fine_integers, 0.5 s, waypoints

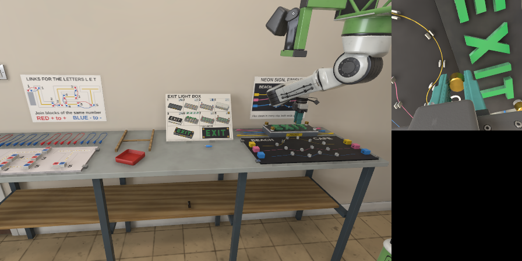R 848 -153 114, -1 0 -100, 99 -11 -1, 24. Base. Camera -380 633 537, 93 -10 -36, -10 -100 2
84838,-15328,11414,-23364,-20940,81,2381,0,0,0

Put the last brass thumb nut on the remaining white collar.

86299,-27287,11442,-19656,-24556,79,27,-17,-7,0
